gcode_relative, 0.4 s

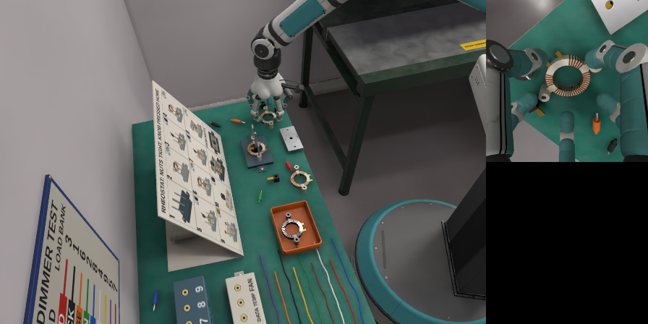R 680 -148 40, 0 0 -100, 93 38 0, 70, tips 0 -43 146, 41 -13 147, 25 35 146, -25 35 146, -40 -13 147. Camera 555 717 884, 16 -60 -78, -98 -17 -7

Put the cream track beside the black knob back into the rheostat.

G91 G1 X0.0 Y-0.4 Z-21.6 A0.0 B0.0 C0.0 S79.3
